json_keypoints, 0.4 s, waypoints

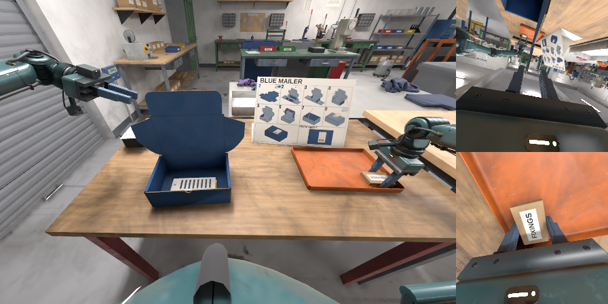R 439 -578 18, -1 0 -100, 99 -13 0, 54. L 561 242 289, -4 -94 -35, 100 -2 -7, 31. Base. Head -4 40. Camera 114 -6 446, 76 -5 -64, -7 -100 0
{"right": {"points": [439.7, -577.3, 138.1, 402.3, -572.6, 18.3, 475.8, -582.5, 17.9]}, "left": {"points": [566.0, 354.0, 331.2, 586.3, 241.1, 287.6, 535.0, 242.1, 291.3]}, "base": [0.0, 0.0, 0.000], "head": [-0.069, 0.699]}

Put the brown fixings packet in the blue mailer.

{"right": {"points": [440.1, -577.5, 151.1, 403.8, -572.8, 31.4, 474.2, -582.3, 30.8]}, "left": {"points": [565.3, 354.2, 331.2, 585.9, 241.3, 287.6, 534.6, 242.3, 291.1]}, "base": [0.0, 0.0, -0.001], "head": [-0.056, 0.697]}
